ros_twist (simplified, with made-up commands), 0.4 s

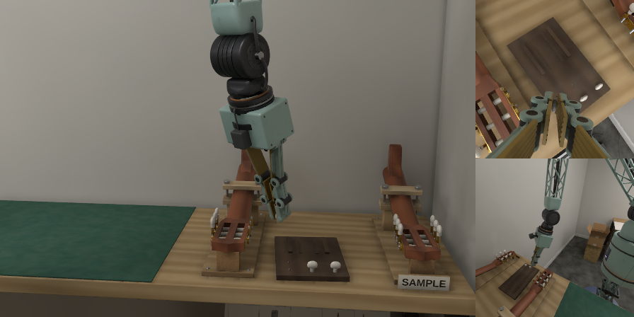R 588 422 139, 22 24 -94, 76 -65 1, 8. Camera 632 -880 513, -10 97 -20, 99 10 1

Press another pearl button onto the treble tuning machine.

twist: {linear: {x: -0.064, y: 0.080, z: 0.009}, angular: {x: 0.00, y: 0.00, z: 0.86}}
gripper: {position: 0.000}
